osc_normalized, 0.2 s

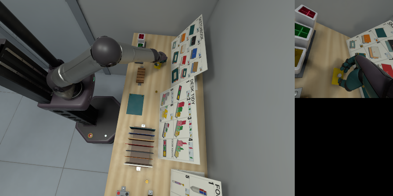R 567 287 43, 0 0 -100, 60 80 0, 24, tips 15 27 124, 24 66 125, 6 67 125, -10 41 66, -22 39 59. Base. Camera 481 -316 881, 1 36 -93, 100 1 1

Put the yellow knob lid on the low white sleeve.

[0.004, -0.002, -0.065, -0.015, 0.001, -0.014, 0.50, 0.000, 0.000, 0.000, 0.000, 0.000, 0.000, 0.000, 0.000, 0.000, 0.000, 0.000, 0.000, 0.000, 0.000, 0.000, 0.000, 0.000, 0.000]
